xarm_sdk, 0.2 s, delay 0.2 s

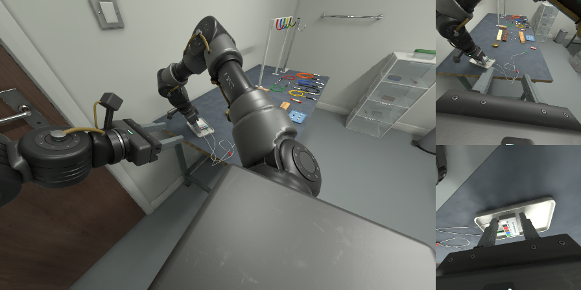R 501 -573 24, -16 -27 -95, 87 -50 -1, 46. L 353 -277 251, -10 -92 -39, -97 17 -15, 60. Camera 90 -72 498, 35 -63 -69, -87 -48 0
right.set_servo_cartesian([500.9, -572.9, 24.1, -179.7, 18.4, 60.1])
right.set_gripper_position(357)
left.set_servo_cartesian([352.8, -277.4, 250.9, -158.7, -65.6, -119.2])
left.set_gripper_position(466)

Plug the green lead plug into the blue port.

right.set_servo_cartesian([500.8, -573.0, 34.7, -179.7, 18.3, 60.2])
left.set_servo_cartesian([352.6, -277.4, 250.8, -158.7, -65.6, -119.2])
